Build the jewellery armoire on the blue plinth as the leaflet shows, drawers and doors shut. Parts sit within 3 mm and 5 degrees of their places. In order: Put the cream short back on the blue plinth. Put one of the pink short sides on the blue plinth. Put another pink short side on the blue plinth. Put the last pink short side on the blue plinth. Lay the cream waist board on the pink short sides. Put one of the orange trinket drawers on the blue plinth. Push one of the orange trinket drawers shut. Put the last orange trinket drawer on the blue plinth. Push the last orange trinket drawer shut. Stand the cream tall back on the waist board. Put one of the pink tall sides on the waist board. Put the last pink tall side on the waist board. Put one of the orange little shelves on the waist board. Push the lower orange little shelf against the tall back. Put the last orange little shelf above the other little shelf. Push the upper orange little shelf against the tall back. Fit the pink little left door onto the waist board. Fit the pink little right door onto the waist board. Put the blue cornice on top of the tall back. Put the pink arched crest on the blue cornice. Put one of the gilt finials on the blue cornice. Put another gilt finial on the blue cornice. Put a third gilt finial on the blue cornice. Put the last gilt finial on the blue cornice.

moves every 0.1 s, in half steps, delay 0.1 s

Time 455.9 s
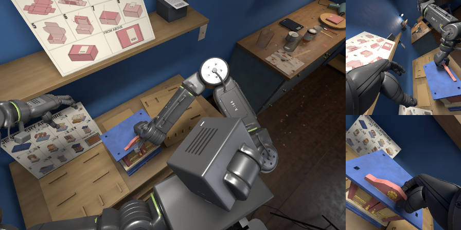C558 R470684332499600502437498577005t513528604i522546605m505547605r492534550l483532545e539603353 L417620320509598515452518414066t513500605i520422606m505421605r492467555l482467550e407619231

hold
Rt503527488i495486494m499487493
Rt501510497i498495498m500495498
Rt500499500i500501500m501500500
Rt500499500i501501500m501501500
Rt500499500i501502500m500502500
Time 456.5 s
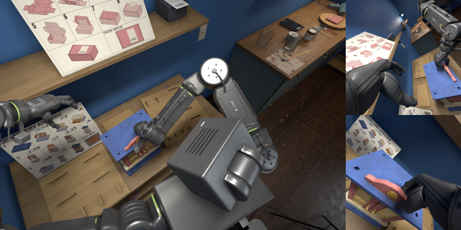C558 R470684332499600502437498577008t513526604i522547605m505547605r492534550l483532545e539604353 L418620320509598515452518414066t513500605i520422606m505421605r492467555l482467550e407619231

Rt500499500i500502500m499502500
Rt500496500i501507500m499507500r500500501l500500501
Rt500490500i500512500m500512500r500500503l500500503
Rt500487500i500516500m501515500r500500503
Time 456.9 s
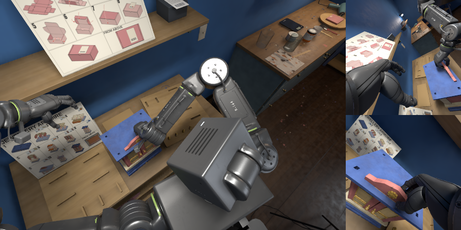C558 R470684332499600502437498577014t512524604i522550605m505551606r492534550l483532546e538604353 L417620320509598515452518414066t513500605i520422606m505421605r492467555l482467550e407619231

Rt500491500i499512500r500500503
Ri498506500r499500503l500501502
Ri498502500l500500501
Rl500500501
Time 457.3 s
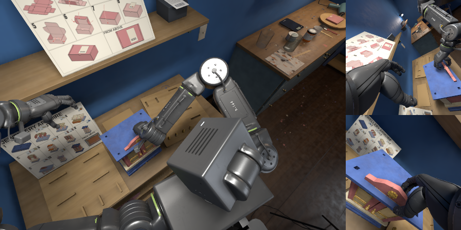C558 R470684332499600502437498577040t512512604i521566605m505565606r492534554l482533549e538604353 L417620320509598515452518414066t513500605i520422606m505421605r492467555l482467550e407619231

Rr500500501l500500501
R503494497
R505468498
R506438501
R514406509500496500500
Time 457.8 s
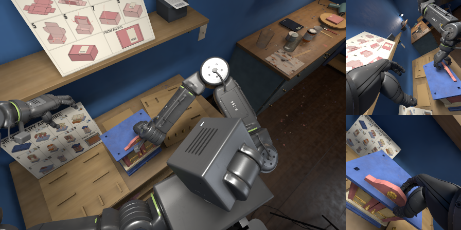C558 R470682332499600502437498577041t512512604i520566605m505566606r492534555l482533550e539603353 L417620320509598515452518414066t513500605i520422606m505421605r492467555l482467550e407619231

R526388521500492500500e574442501
R551394543500480500500
R573418567500470500500
R588470580498464499500 L504498500
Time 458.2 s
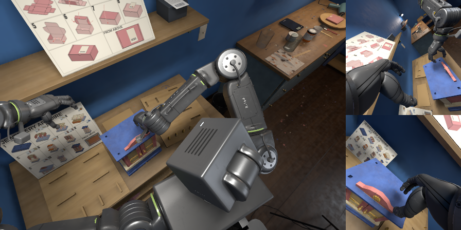C558 R474666336499600502432498573041t512512604i520566605m505566606r492534555l482533550e549595354 L417620320509598515452518414066t513500605i520422606m505421605r492467555l482467550e407619231

R594520587498462499500e644540546
R588566582499466497500
R577596571499468497500
R565616559499474497500
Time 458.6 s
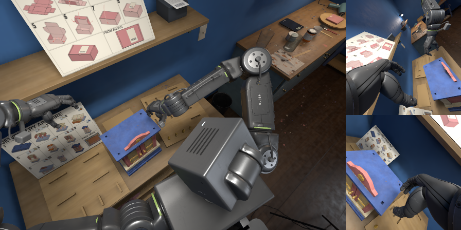C558 R487669350499600501419499559041t512512604i520566605m505566606r492534555l482533550e572599361 L418620320509598515452518414066t513500605i520422606m505421605r492467555l482467550e407619232

R558626551500476500500e561588530
R553632547500478500500e550586525
R551636543500480500500e539586520
R547638537500482500500
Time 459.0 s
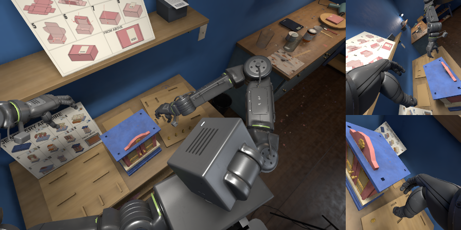C558 R496688358499600500412499548041t512512604i520566605m505566606r492534556l482533550e583612366 L417620320509598515452518414066t513500605i520422606m505421605r492467555l482467550e407619231

R540642532500486500500
R533644524500488500500
R523648517e495602511
R516648509
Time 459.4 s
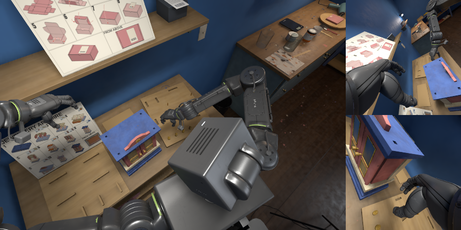C558 R501710363500600500408500540041t512512604i520566605m505566606r492534556l482533550e587627369 L418620320509598515452518414066t513500605i520422606m505421605r492467555l482467550e407619231

R508648502
R505646498
R503640497
R503622497500500500500
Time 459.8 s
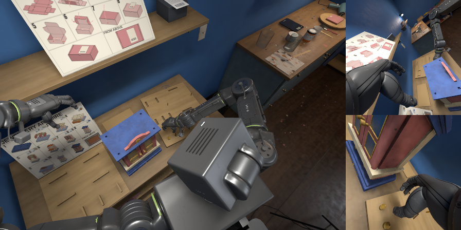C558 R502734364500600500408500539041t512512604i520566605m505566606r492534556l482533550e585644369 L417620320509598515452518414066t513500605i520422606m505421605r492467555l482467550e407619231

R503598499e478572485
R501562498
R501532498
hold
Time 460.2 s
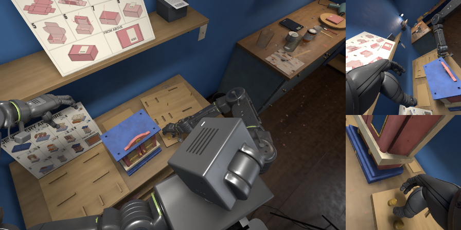C558 R503749364500600500408500539041t512512604i520566605m505566606r492534556l482533550e582657367 L417620320509598515452518414066t513500605i520422606m505421605r492467555l482467550e407619231

hold
R503500499
hold
R503502499t500503500i500497500m500497500
R503520499t500505500i500495500m500494500
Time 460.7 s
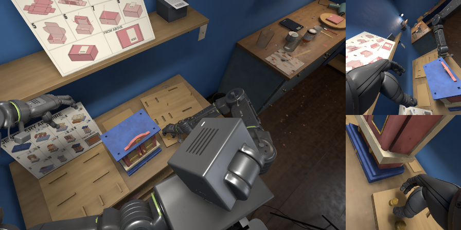C558 R503750364500600500408500539041t512512604i520566605m505566606r492534556l482533550e582658366 L417620320509598515452518414066t513500605i520422606m505421605r492467555l482467550e407619231

R503538499t500505500i500495500
R503550499t500504500i500495500m500494500
R503552499t500504500i500495500m500494500
R503538499t500504500i500495500m500494500
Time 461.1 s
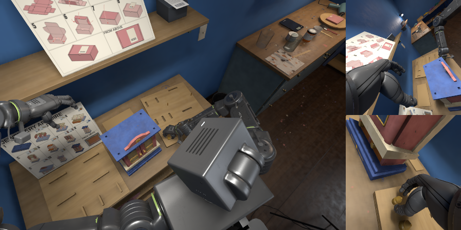C558 R503755364500600500408500539029t513517604i520560605m505558606r492534556l482533550e581662365 L417620320509598515452518414066t513500605i520422606m505421605r492467555l482467550e407619231

Rt500504500i500495500m500494500
R503506499502500501500t500504500i500495500m500494500
Rt500504500i500494500m500494500
R503500499t500504500i500494500m500494500
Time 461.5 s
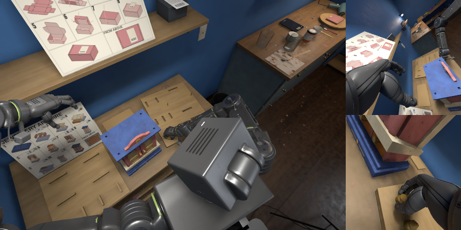C558 R503759364500600500408500539017t513522604i520553605m505551606r492534556l482533550e580665364 L417620320509598515452518414066t513500605i520422606m505421605r492467555l482467550e407619231

Rt500504500i500494500m500499499
Rt500499500i499494500
Rt500505499i499497499m500495498
Rt501510497i498496497m499492497r500500498l500500498
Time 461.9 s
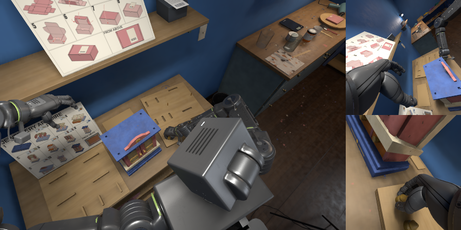C558 R502759364500600500408500539013t513523605i521549606m506550605r492534556l482533550e580666364 L417620320509598515452518414066t513500605i520422606m505421605r492467555l482467550e407619231

Rt501512497l501500498
Ri499495498r500500497
R503498499t501510497m500494498l501501498
Rr500500498l501500498
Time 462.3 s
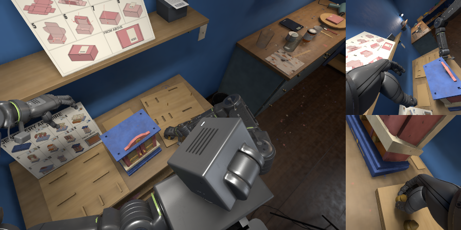C558 R503759364500600500408500539011t513525604i520549605m505548605r492534553l483533548e580666364 L417620320509598515452518414066t513500605i520422606m505421605r492467555l482467550e407619231

Rr500500498l500500498
hold
Rt500510497r500500498l500500498
R503496499
R503478499r500500498l500501498
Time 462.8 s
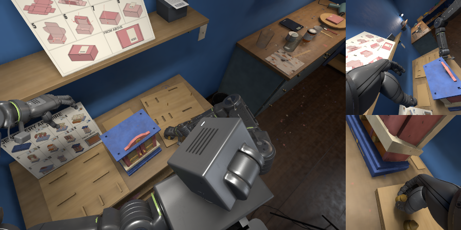C558 R503759364500600500408500539011t513525604i520549605m505548606r492533550l482533545e580666364 L417620320509598515452518414066t513500605i520422606m505421605r492467555l482467550e407619231

R503456499
R503424499e506440520
R501398498r500501499l500501499
R503376499
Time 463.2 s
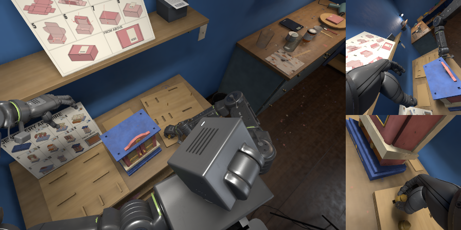C558 R502752364500600500408500539011t513525604i520549605m505548606r492533549l482534544e581662365 L417620320509598515452518414066t513500605i520422606m505421605r492467555l482467550e407619231

R503364497t500512497i499494498m500493497
R501356498t500514496i499493498r500501499l500501499e517390516
R500354496m499492496e512380512
R495352496498498499500e515390505 Le500498500
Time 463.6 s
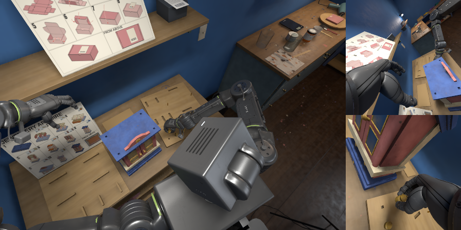C558 R502731364500600501408499539011t513525604i521548605m506548606r492535548l482535543e585647368 L417620320509598515452518414066t513500605i520422606m505421605r492467555l482467550e407619231

R493352492498496499500r499501499e514396498
R483354490498494499500e511400494
R477354487501492498500e496396489
R466356482501490498500e483392485
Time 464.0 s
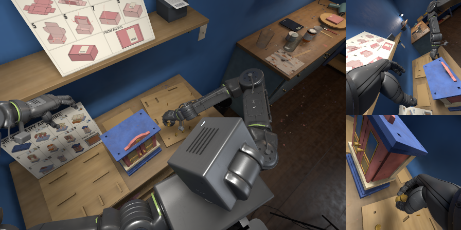C558 R501708363500600500407500538010t512525604i521548605m504548606r491536547l481535542e587630369 L417620320509598515452518414066t513500605i520422606m505421605r492467555l482467550e407619231

R459360479501486498500e473392481
R448366474499484497500e462398478
R437374469499482497500t501512497i498495498m501494498e452406476
R421388461500478500500t500510497i498496498m501495498e434422476
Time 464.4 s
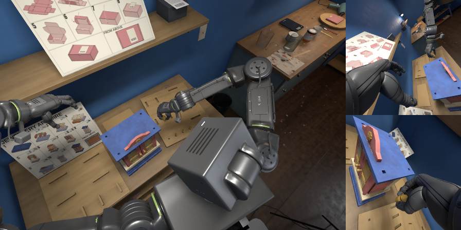C558 R494687360501600501405501531010t512525604i521548605m504548606r491536547l481535542e584614366 L417620320509598515452518414066t513500605i520422606m505421605r492467555l482467550e407619231

R405404454500476500500
R389428449500474500500
R379452447500472500500
R372476443500470500500t501512497i499495498m499493497e377506485
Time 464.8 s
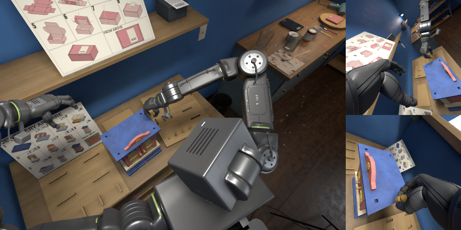C558 R479673354502600501402502519011t512525604i520549605m506548606r491536547l481535542e573603363 L418620320508598515452517414066t513500605i520422606m505421605r492467555l482467550e407619231

R370496442502470501500t501513496i499494498e371520483
R368510441502472501500t501515495m499492496e370534477
R370520442501472503500i499493498e371548474
R370526442501474503500t501514496
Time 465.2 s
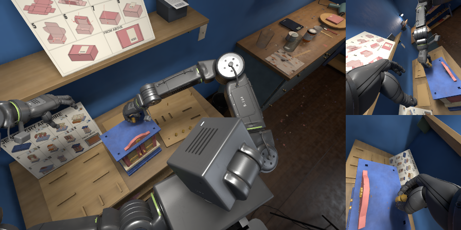C558 R458671346503600502400503503010t512525604i520549605m505548606r491536547l481535542e553605360 L417620320509598515452517414066t513500605i520422606m505421605r492467555l482467550e407619231

R370528442501474503500e378578464
R376528445503474503500e383600462
R387528450503476503500e396614459
R414534462501482503500e420612463
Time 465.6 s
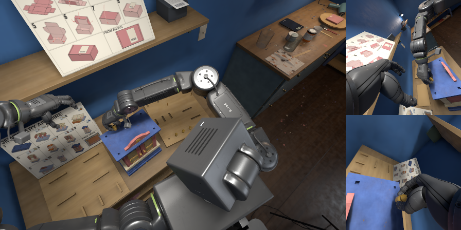C558 R437675337502600503401502488010t512525604i520548605m505548606r491536547l481535542e534615355 L417620320508598515452517414066t513500605i520422606m505421605r492467555l482467550e407619231

R444536474501488503500e445592470
R473530487
hold
Rt500509497i499495498m500494497
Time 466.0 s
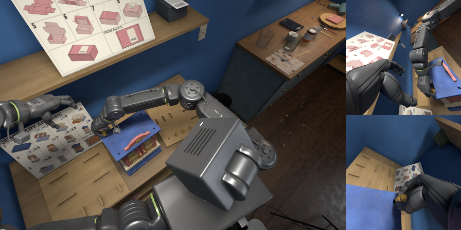C558 R427680333501600503402502481010t512525604i520548605m505548606r491536547l481535542e523629350 L417620320509598515452518414066t513500605i520422606m505421605r492467555l482467550e407619232

R503502499
hold
Rt501510497i499496498m500495498
hold
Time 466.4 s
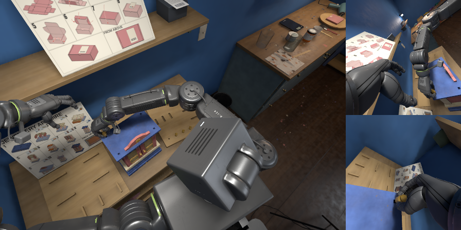C558 R427681333501600504402501481011t512524604i520548605m505548605r491536547l481535542e523631350 L417620320509598515452518414066t513500605i520422606m505421605r492467555l482467550e407619232

R503504499503500503500
R503508499505500504500e502514501
R503510499e502520501
R503510499e498526499
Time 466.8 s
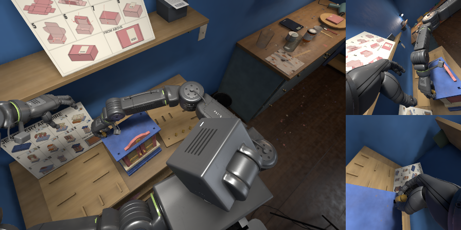C558 R427682333499600505402500481011t512525604i520548605m505548606r491536547l481535542e523631350 L417620320509598515452518414066t513500605i520422606m505421605r492467555l482467550e407619232

R503510499e495522497
R503512499e496518498
R503512497e499518497
R505512498e495522497
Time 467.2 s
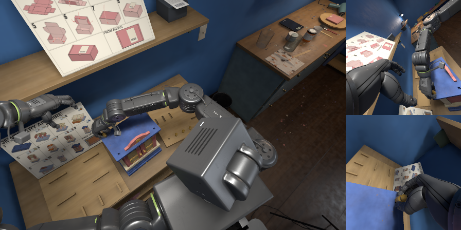C558 R427684333499600505402500481011t512525604i520548605m505548606r491536547l481535542e523634350 L417620320509598515452518414066t513500605i520422606m505421605r492467555l482467550e407619231

R504510500e497524497
R504510500e496524498
Re499520497
hold
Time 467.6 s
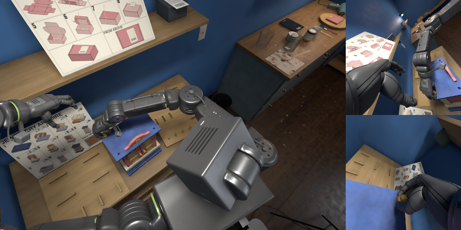C558 R427685333499600505402500481011t512525604i520548605m505548606r491536547l481535542e523637350 L417620320509598515452518414066t513500605i520422606m505421605r492467555l482467550e407619231

hold
Rt500512497i498495499m500494498
R503502499t500514496i498494498m500493497
Ri498493498
Rt501514496
R503498499
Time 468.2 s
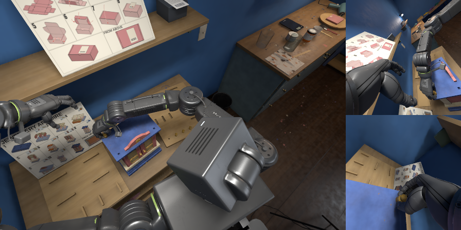C558 R427686333499600506402500481010t512525604i519548605m505548606r491536547l481535542e523639350 L418620320509598515452518414066t513500605i520422606m505421605r492467555l482467550e407619231

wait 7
Ri499494498
Rt500507499i500497499m500497499
Rt500499500i500501500m500501500
hold
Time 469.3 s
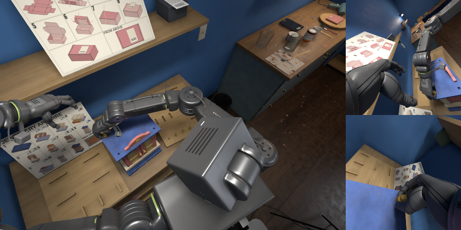C558 R427685333499600506402500481011t512524604i520549605m505548606r491536547l481535542e523639350 L417620320509598515452518414066t513500605i520422606m505421605r492467555l482467550e407619231

Rt500499500i499502500m500502500
Rt500498500i500502500m500502500
Rt500497500i500503500m500503500
Rt500491500i500511500m500512500r500498502l500499501
Rt500488500i500514500m500515499r500499505l501498504
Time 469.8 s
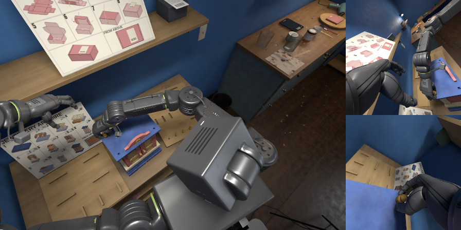C558 R426686333499600506402500481019t512521604i520552605m505552606r491536547l481535542e523639350 L417620320509598515452518414066t513500605i520422606m505421605r492467555l482467550e407619231

Rt500492500r500499504l500499503
Rt501498500r500500506l501499505
Rm500502500
Rr500500504l501499503
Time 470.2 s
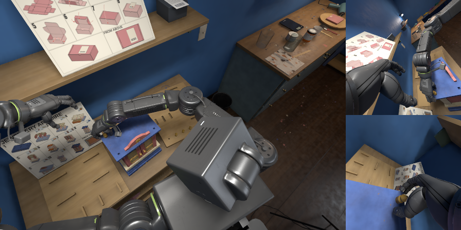C558 R426685333499600506402500481041t512512604i520565605m505566605r491534553l482533547e523639350 L417620320509598515452518414066t513500605i520422606m505421605r492467555l482467550e407619231

R505482498
R505456498l500500501
R522428506500506500500
R543412516500514500500
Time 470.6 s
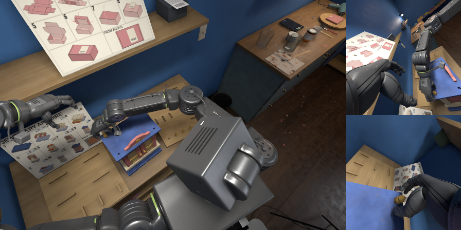C558 R427682333499600506402500481040t513513604i520566605m505566605r491534555l482533550e523638351 L417620320509598515452518414066t513500605i520422606m505421605r492467555l482467550e407619231

R577416529500526500500
R606436542497536501500e591446560
R626456552497544501500e609456564
R635470556497548501500e618462559
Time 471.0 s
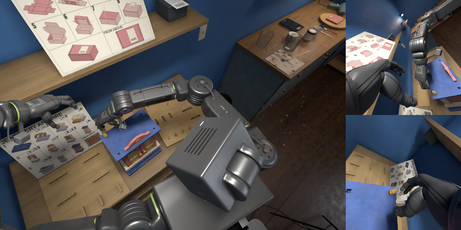C558 R437670338499600505400499495040t513513604i520566605m505566605r491534556l482533550e532630357 L417620320509598515452518414066t513500605i520422606m505421605r492467555l482467550e407619231

R639482557497550501500
R639492557496550500500
R637508557496550500500
R637522557496548498500
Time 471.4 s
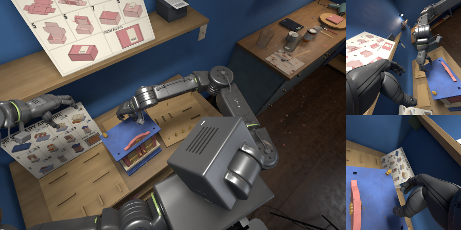C558 R458668347499600504402498521040t513513604i520566605m505566605r491534556l482533550e550625366 L417620320509598515452518414066t513500605i520422606m505421605r492467555l482467550e407619231

R633542555496548498500
R630556553498546499500e610524514
R624572551498544499500e607530507
R617582547498542499500
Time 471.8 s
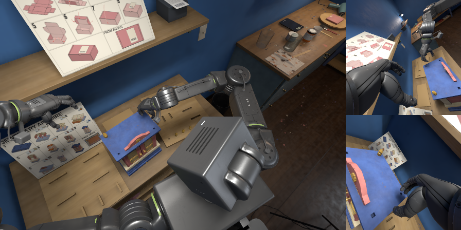C558 R478674355499600503411498545040t513513604i520566605m505566605r491534556l482533550e569628370 L417620320509598515452518414066t513500605i520422606m505421605r492467555l482467550e407619231

R612592543498540499500
R608596543498538499500
R606598542498536499500
R604600541498536499500
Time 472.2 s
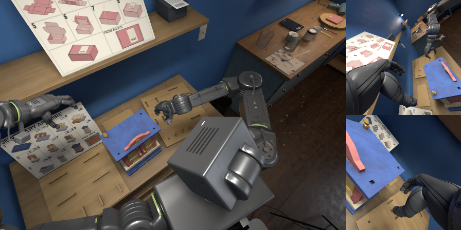C558 R495688362500600502422499563040t513513604i520566605m505566605r491534556l482533550e585635369 L417620320509598515452518414066t513500605i520422606m505421605r492467555l482467550e407619231

R599606539498534499500
R588612534498530499500e564552477
R572624526500524500500e543556478
R552632517500518500500e521556483
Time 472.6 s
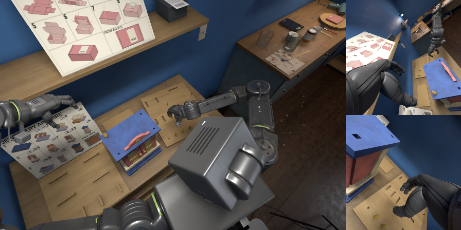C558 R510704369500600500435500576040t513513604i520566605m505566605r491534556l482533550e597644366 L418620320509598515452518414066t513500605i520422606m505421605r492467555l482467550e407619231

R533640511
R518644504500506500500
R509644500
R503640497e471572487
